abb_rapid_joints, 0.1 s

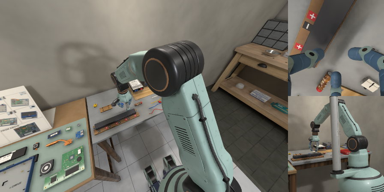R joints -15 24 95 -3 51 13, 480 130 69, 0 1 -100, 100 6 0, 41, tips 0 -28 146, 26 14 146, -25 14 146. Torso joints 197. Camera 50 178 625, 62 -27 -73, -40 -92 0
MoveAbsJ [-14.6,24.1,94.8,-2.9,51.2,12.7], vmax, fine, tool0;
g_MoveTo 41.4;
Set_thumb [0.0,-28.4,146.4];
Set_index [25.6,14.4,146.0];
Set_middle [-24.5,14.2,146.5];
Set_torso [196.6];

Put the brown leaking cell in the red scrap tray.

MoveAbsJ [-9.2,25.0,92.8,-2.6,51.9,7.1], vmax, fine, tool0;
g_MoveTo 31.8;
Set_thumb [0.0,-25.4,145.4];
Set_index [22.4,12.7,145.0];
Set_middle [-20.3,11.6,144.5];
